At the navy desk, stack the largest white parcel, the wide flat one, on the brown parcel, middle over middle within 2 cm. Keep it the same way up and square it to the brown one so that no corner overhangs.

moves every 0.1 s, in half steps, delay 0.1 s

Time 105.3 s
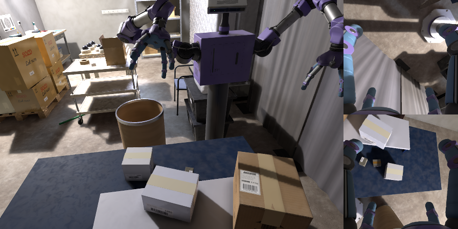C532 R477568460477577440415514551195t500390679i609500679m500609679r391500679 L698614494500600500401500485196t500610679i610500679m500390679r390500679

hold
Ri503500499r497500499
Ri513500494r487500494
Ri523500489r477500489
Ri526500486r474500486
Ri521500486r479500486
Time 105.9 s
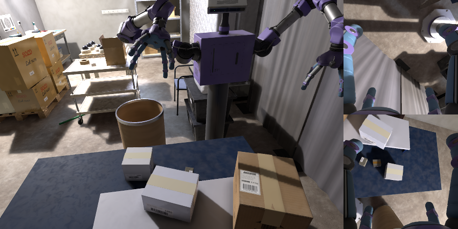C532 R477568460477577440415514551195t500390679i627500671m500609679r373500671 L698614494500600500401500485196t500610679i610500679m500390679r390500679

Ri514500489r486500489
Ri505500495r495500495
Ri506500494r494500494
Rt500501500m500499500
R494498487501498496500t500512500m500488500
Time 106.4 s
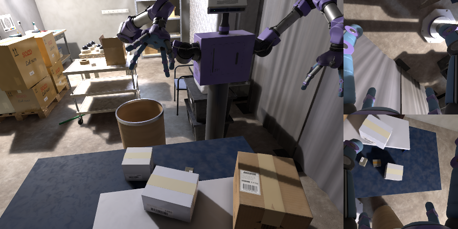C532 R477568460477577440415514551195t500390679i640500663m500609679r360500663 L698614494500600500401500485196t500610679i610500679m500390679r390500679

R483498466504496489500t500512500
R471498440505494481500t500505500m500499500
R459494415506492473500t500506502i504500497m500490503r496500497
R457496399503490467500t500499500i506500495m500497500r494500495
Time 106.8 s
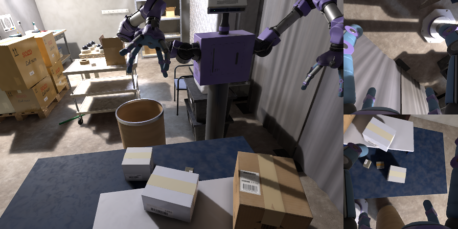C532 R473568450487581442415521549180t500401679i640500663m500601679r360500663 L698614494500600500401500485196t500610679i610500679m500390679r390500679

R460502393501488464500t500500499m500498499
R466510392496488462500t500499499m500504498
R474514397492490463500t500513502i499500501m500484502r501500501
R484520403489494465500t500502500i500500499m500498500r500500499
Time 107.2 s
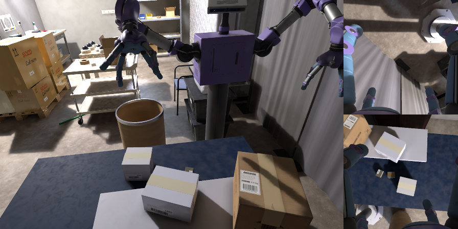C532 R465569428514581443420543542174t500403679i646500658m500597679r354500658 L698614494500600500401500485196t500610679i610500679m500390679r390500679

R488524405487496468500t500510500i498500502m500485501r502500502
R490530408485498468500t500494498i502500498m500508498r498500498
R491534412485500468500i505500496r495500496
R492538418483502470500i504500496r496500496
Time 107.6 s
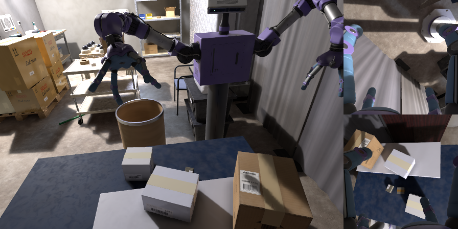C532 R464574408534571438432564536162t500408679i643500660m500589680r357500660 L698614494500600500401500485196t500610679i610500679m500390679r390500679

R495540424482504472500i502500498r498500498
R496542432482506472500
R497544440482506472500
R499546450480508473500
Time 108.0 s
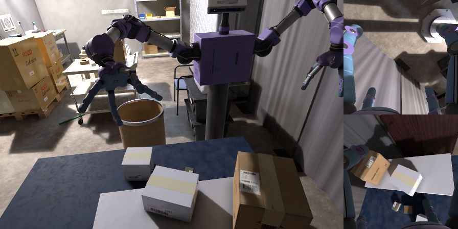C532 R463582392546555430448580529173t500403679i646500657m500596679r354500657 L698614494500600500401500485196t500610679i610500679m500390679r390500679

R500546460477510471500
R500546474477514471500
R497546482479518471500
R493548495481520468500
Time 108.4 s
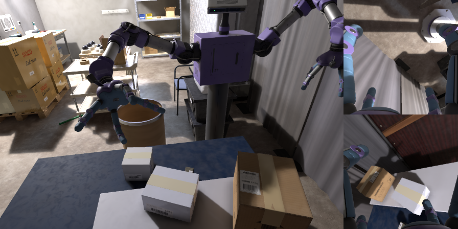C532 R462591384548533419468593519173t500403679i646500657m500596679r354500657 L698614494500600500401500485196t500610679i610500679m500390679r390500679

R490550503483524470500
R491546509486528474500
R496540513492526477500
R500538512497526478500
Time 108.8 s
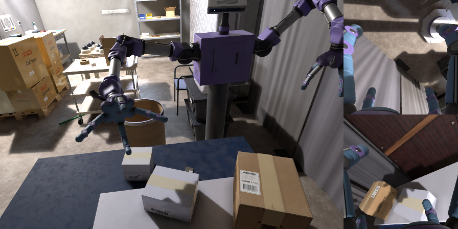C532 R460600384537515408491599513173t500403679i646500657m500596679r354500657 L698614494500600500401500485196t500610679i610500679m500390679r390500679

R503532506499526478500
R506528501501528480500
R507522495505530481500
R508518489509528480500
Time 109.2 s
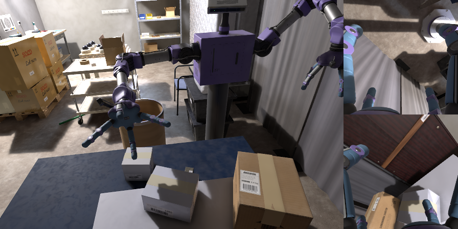C532 R460606385520511403509599513173t500403679i646500657m500596679r354500657 L698614494500600500401500485196t500610679i610500679m500390679r390500679

R506512487515526480500
R506510485519524481500
R504506485524520482500
R502508486528516482500
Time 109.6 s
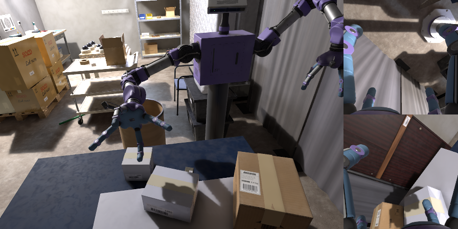C532 R461609382504521402527594522173t500403679i646500657m500596679r354500657 L698614494500600500401500485196t500610679i610500679m500390679r390500679

R500508486532510483500
R500508486536502485500
R500508484538496484500
R501508482538492482500
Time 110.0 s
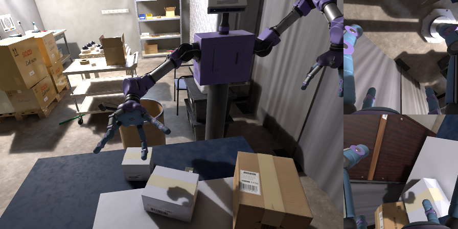C532 R461611379504544410539582542173t500403679i646500657m500596679r354500657 L698614494500600500401500485196t500610679i610500679m500390679r390500679

R503508481538490482500
R507510481536488483500
R510514482536488483500
R514516484536488483500
